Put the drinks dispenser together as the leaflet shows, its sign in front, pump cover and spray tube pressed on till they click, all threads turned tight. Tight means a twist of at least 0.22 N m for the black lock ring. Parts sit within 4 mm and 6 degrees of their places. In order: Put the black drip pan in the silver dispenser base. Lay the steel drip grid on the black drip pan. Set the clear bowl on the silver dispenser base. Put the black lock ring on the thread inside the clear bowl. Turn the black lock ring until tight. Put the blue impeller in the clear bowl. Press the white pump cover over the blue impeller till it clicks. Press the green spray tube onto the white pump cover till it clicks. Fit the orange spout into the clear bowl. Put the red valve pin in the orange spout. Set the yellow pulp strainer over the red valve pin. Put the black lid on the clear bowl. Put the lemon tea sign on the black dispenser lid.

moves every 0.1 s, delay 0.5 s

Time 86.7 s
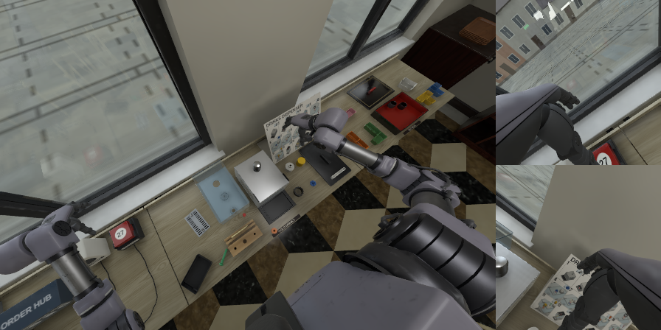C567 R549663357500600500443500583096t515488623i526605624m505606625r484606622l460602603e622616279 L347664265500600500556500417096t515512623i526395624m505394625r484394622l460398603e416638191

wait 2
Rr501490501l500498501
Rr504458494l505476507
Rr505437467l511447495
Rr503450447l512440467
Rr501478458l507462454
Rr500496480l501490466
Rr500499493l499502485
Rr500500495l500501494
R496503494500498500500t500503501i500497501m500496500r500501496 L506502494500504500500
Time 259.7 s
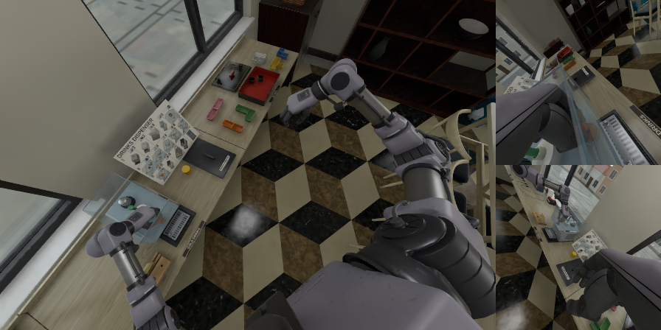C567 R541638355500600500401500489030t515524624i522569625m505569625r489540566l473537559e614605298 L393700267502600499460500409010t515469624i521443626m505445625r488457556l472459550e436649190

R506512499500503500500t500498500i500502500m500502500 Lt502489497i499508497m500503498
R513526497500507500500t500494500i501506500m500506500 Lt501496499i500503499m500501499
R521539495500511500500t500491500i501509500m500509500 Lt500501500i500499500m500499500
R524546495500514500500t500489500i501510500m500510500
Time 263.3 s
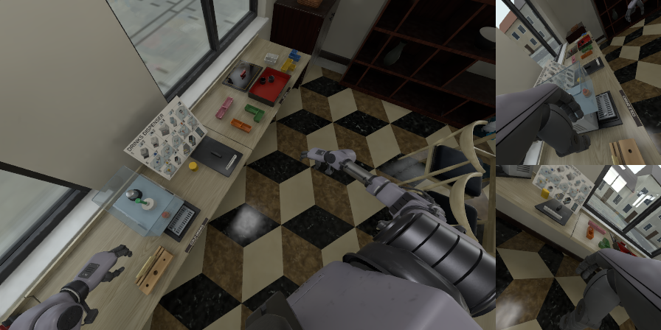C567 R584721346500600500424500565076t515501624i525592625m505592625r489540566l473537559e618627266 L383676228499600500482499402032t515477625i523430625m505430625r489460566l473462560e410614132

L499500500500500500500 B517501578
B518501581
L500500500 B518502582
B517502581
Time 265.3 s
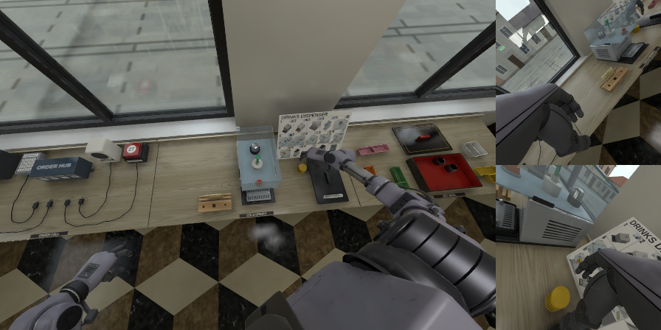C567 R584721346500600500424500565076t515501624i525592625m505592625r489540566l473537559e618627266 L383676228499600500482500402032t515477625i523430625m505430625r489460566l473462560e410614132

R501511500
R501522500
R500524500
R500520500
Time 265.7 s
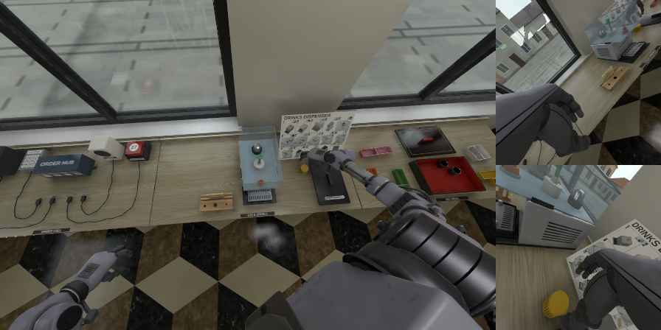C567 R584721346500600500424500565076t515501624i525592625m505592625r489540566l473537559e618627266 L383676228500600500482500402032t515477625i523430625m505430625r489460566l473462560e410614132

R501511500
hold
hold
hold
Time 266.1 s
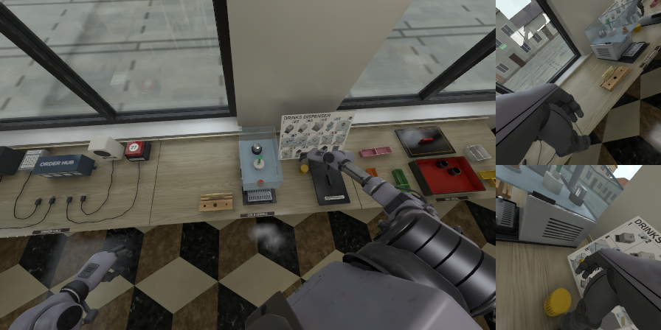C567 R584725346500600500424500565076t515501624i525592625m505592625r489540566l473537559e615630266 L383676228499600500482500402032t515477625i523430625m505430625r489460566l473462560e410614132

R501513500500501500500t500502500i500497500m500498500
R501525500t500505500i499494500m500495500
R499524499m500495500
R499518499t500505500i499494500m500495500
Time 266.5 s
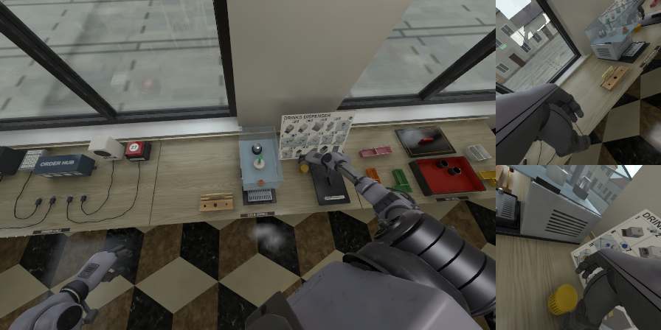C567 R584731346500600500424500565076t515501624i525592625m505592625r489540566l473537559e610634268 L383676228499600500482500402032t515477625i523430625m505430625r489460566l473462560e410614132

R500509500t500504500i499494500m500495500
Rt500504500i499494500m500495500
R501500500t500504500i499495500m500495500
R501500500t500504500i500495500m500495500
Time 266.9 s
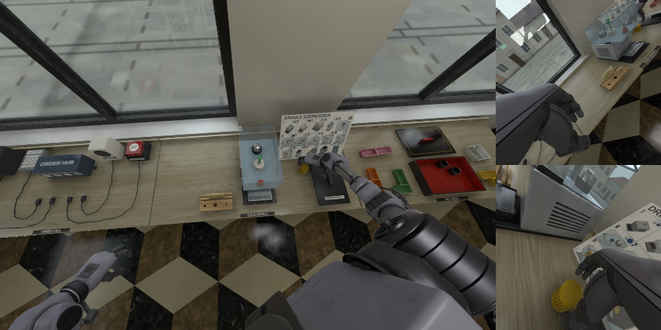C567 R585737346500600500425500566069t515504624i524588625m505589625r489540566l473537559e606636269 L383676228499600500482500402032t515477625i523430625m505430625r489460566l473462560e410614132

Rt500504500i500495500m500495500
Rt500504500i500495500m500495500
Rt500504500i500495500m500495500
Rt500504500i500495500m500495500
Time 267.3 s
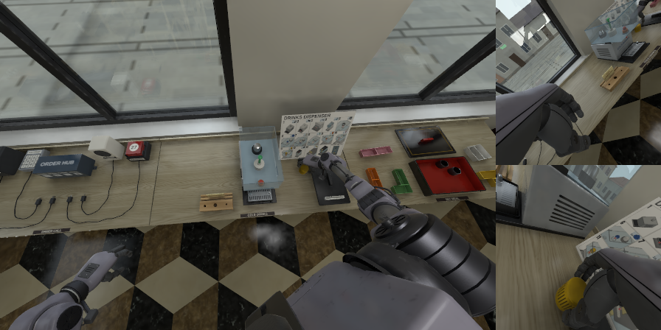C567 R584741346500600500424500566058t515509624i524581625m505583625r489540566l473537559e601638272 L383676228499600500482500402032t515477625i523430625m505430625r489460566l473462560e410614132

Rt500499500i500501500m500495500
Ri500501500m500495500
Rt500504500i500498500m500499500
Rt500512499i500494499m500498499r500500498l500500499
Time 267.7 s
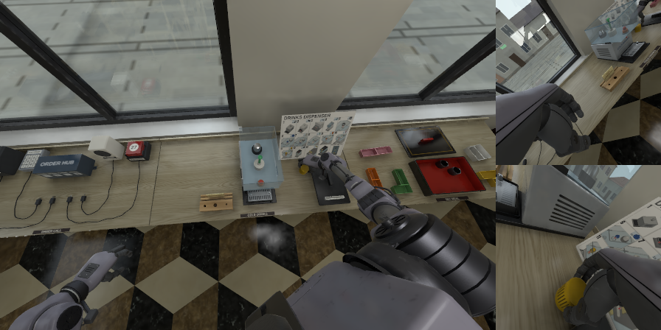C567 R584741346500600500425500566047t515514624i523575625m505577625r489540566l473537559e601638272 L383676228500600500482500402032t515477625i523430625m505430625r489460566l473462560e410614132

Rt501517498i499492499m500496498r500500497l500500497
Rt501516498m500494498
R500498500t501516498i499491499m500492498r500500497l500500497
R497487501500499500500r500500497l500500498
R492474501500498500500l500500498
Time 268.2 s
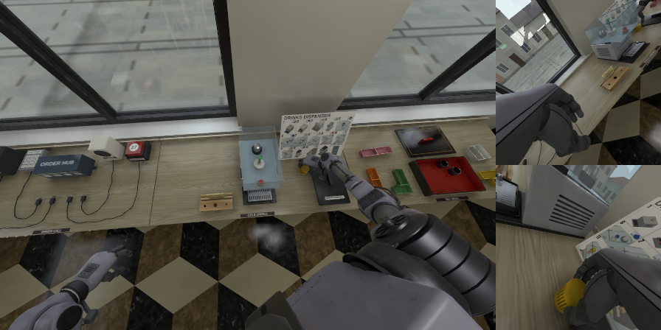C567 R584741346500600500425500566046t515513625i523574625m505572626r489540566l473537559e601638272 L383676228499600500482500402032t515477625i523430625m505430625r489460566l473462560e410614132

R483462501500496500500t502516497r500500497l500500498
R475454501500494500500
R473450502500494500500r500501497l500501498
R472448503500494501500
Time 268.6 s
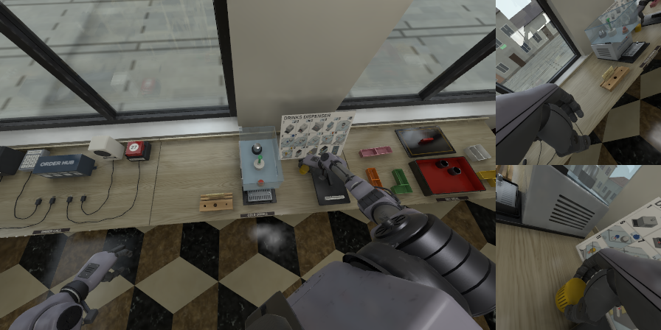C567 R584740346500600500425500566042t515516625i523573626m505573625r489540563l473537556e602638271 L383676228499600500482500402032t515477625i523430625m505430625r489460566l473462560e410614132

R471447502500493501500
R471448502500493501500r500501499l500501499
R472449502499493500500
R472448503499493500500
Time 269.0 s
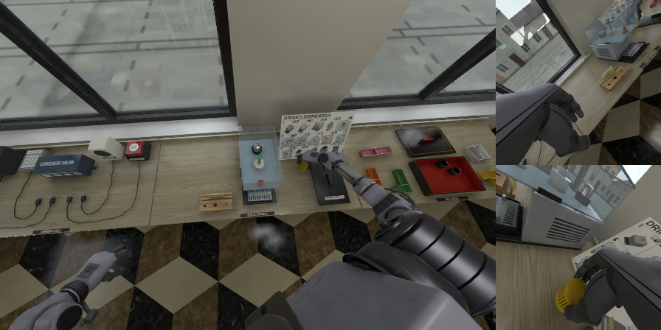C567 R578725346501600500421500561042t515516624i523572626m505573625r489540559l473537554e612633266 L383676228500600500482500402032t515477625i523430625m505430625r489460566l473462560e410614132

R472448503500493501500r500501499l500501499
R472447502500493501500
R473449502500494500500
R471448502500493500500
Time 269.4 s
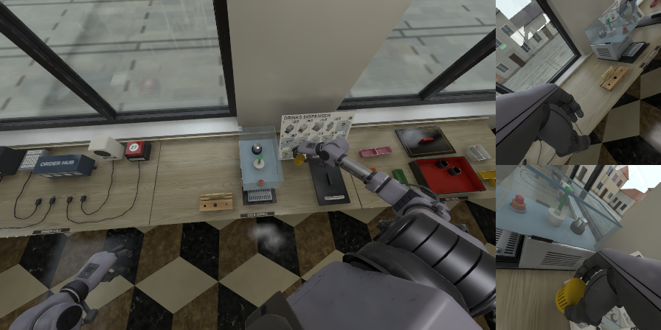C567 R566703347500600501415500553042t515516624i523572626m505573625r488541557l473539552e621623269 L383676228500600500482500402032t515477625i523430625m505430625r489460566l473462560e410614132

R471450500499493501500
R470452496499492501500
R467465482500490500500
R464478467500487500500
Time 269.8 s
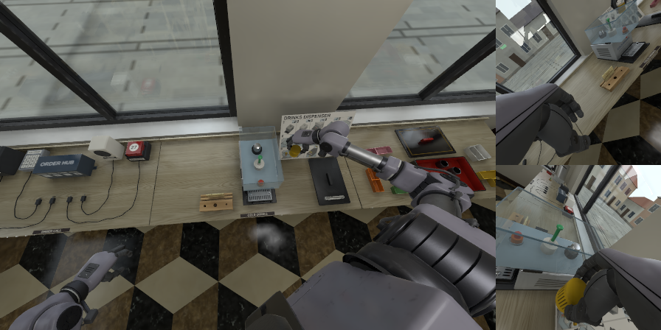C567 R554680348500600501410500544042t515516624i523572626m505573625r488543556l472540551e625611278 L383676228500600500482500402032t515477625i523430625m505430625r489460566l473462560e410614132

R463491457500486501500
R464497453500486501500
R466500452499486500500
R467503454499486500500
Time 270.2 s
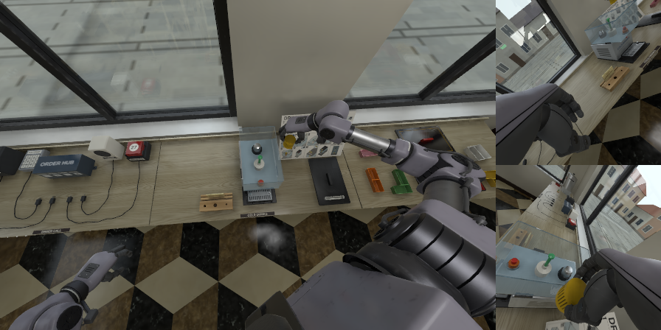C567 R541658348500600500406500534042t515516624i523572626m505573625r488543556l472540551e625604286 L383676228500600500482500402032t515477625i523430625m505430625r489460566l473462560e410614132

R470516460500488500500
R476532468500490500500
R487547481
R496555493
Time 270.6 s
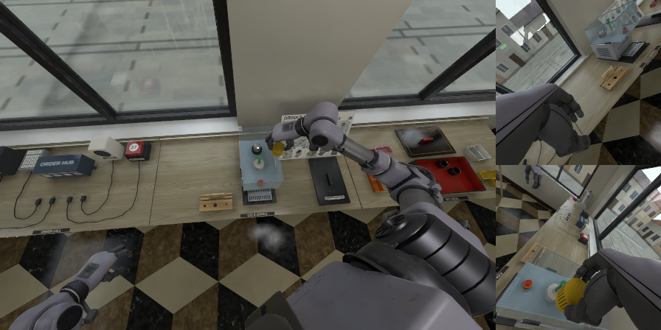C567 R526653331499600501401499515042t515516624i523572626m505573625r488543556l472540551e613623282 L383676228499600500482500402032t515477625i523430625m505430625r489460566l473462560e410614132

R500555499
R500551500
R501540500
R501530500
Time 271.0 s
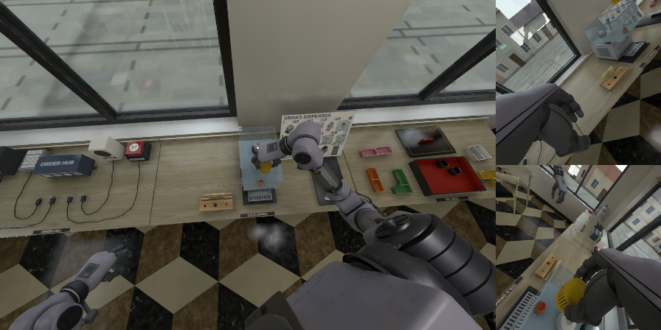C567 R513659314499600501400499497042t515516624i523572626m505573625r488543556l472540551e586648264 L383676228499600500482499402032t515477625i523430625m505430625r489460566l473462560e410614132

R500522500
R500517500
R500509500
hold
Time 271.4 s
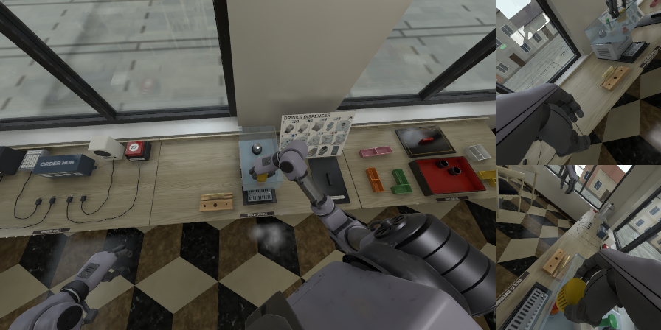C567 R512682312499600500400499496042t515516624i523572626m505573625r488543556l472540551e578653250 L383676228499600500482500402032t515477625i523430625m505430625r489460566l473462560e410614132

hold
R500500501
R501502501500499500500
R501503500
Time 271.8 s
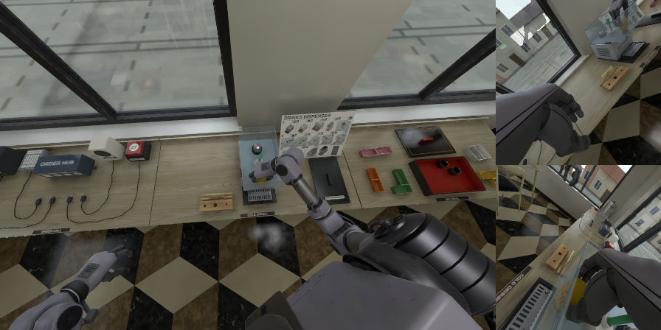C567 R512693312499600500400499496042t515516624i523572626m505573625r488543556l472540551e577653247 L383676228499600500482500402032t515477625i523430625m505430625r489460566l473462560e410614132

R502503500499500500500
R501504500
R501504500
R500504500
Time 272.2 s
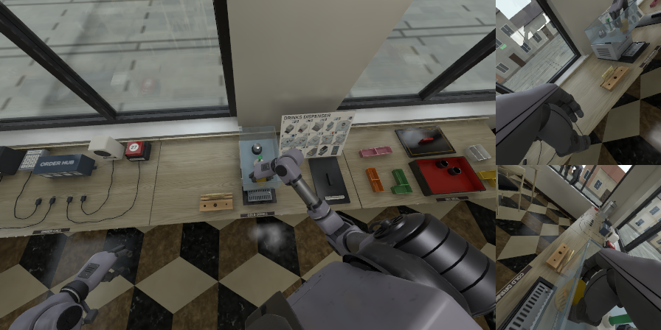C567 R512694312499600501400499496042t515516624i523572626m505573625r488543556l472540551e576653247 L383676228500600500482500402032t515477625i523430625m505430625r489460566l473462560e410614132

R500505500
R500505500
R500505500
R500505500
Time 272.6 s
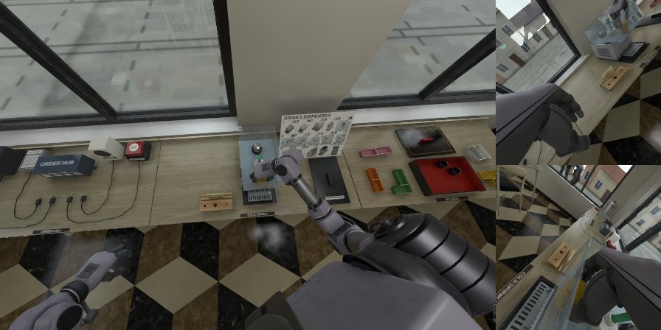C567 R513696312499600500400499496042t515516624i523572626m505573625r488543556l472540551e577653247 L383676228500600500482500402032t515477625i523430625m505430625r489460566l473462560e410614132

R500504500
R500504500
hold
hold
